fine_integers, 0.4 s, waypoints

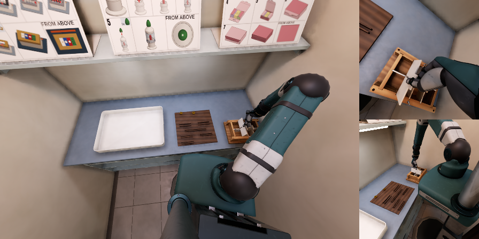R 488 -226 144, -53 -3 -84, 85 -3 -53, 0, tips 36 40 123, 20 44 118, 5 36 71. Base. Camera 4 185 964, 47 9 -88, 18 -98 0
48784,-22559,14447,-19313,-19025,5948,0,3585,3962,12305,2007,4380,11816,519,3624,7071,0,0,0

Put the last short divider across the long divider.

48539,-22610,13964,-19209,-18949,5961,0,3423,4296,12229,1992,4147,11719,516,3620,7077,0,0,-2
